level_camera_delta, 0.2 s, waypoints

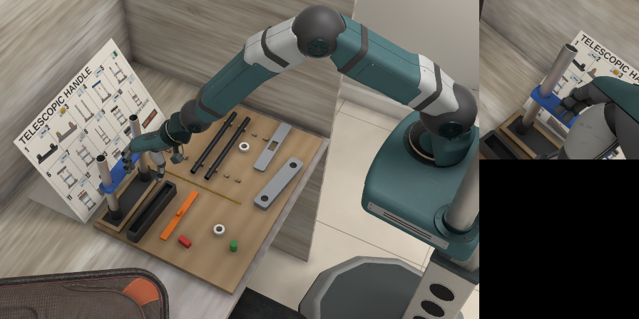R -223 1249 937, -11 98 -17, -94 -5 33, 60, tips 15 11 125, 21 87 126, 4 85 125. Base. Camera 1456, 0 79 62, 100 -1 0

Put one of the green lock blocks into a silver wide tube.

R580540460509484498480t500509500i500489500m500488500 B499500500
